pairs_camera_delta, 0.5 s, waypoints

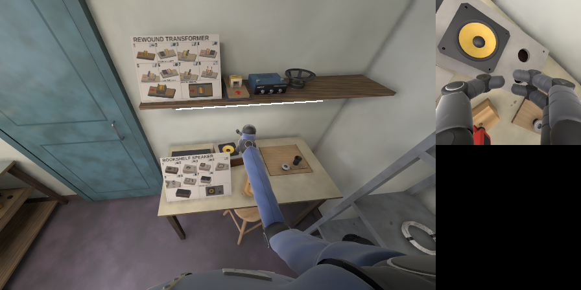R 183 10 1106, 4 33 94, 78 -60 18, 12, tips 0 -18 158, 15 17 160, -15 17 160. Base. Head -5 45. Camera 1752, 0 -70 -71

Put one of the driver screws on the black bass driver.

position x=+174 y=-4 z=+2 rotation rx=+15.2 ry=+7.8 rz=-9.5 grip=-1 thumb thumb_x=+0 thumb_y=+0 thumb_z=+0 index index_x=+0 index_y=+0 index_z=+0 middle middle_x=+0 middle_y=+0 middle_z=+0
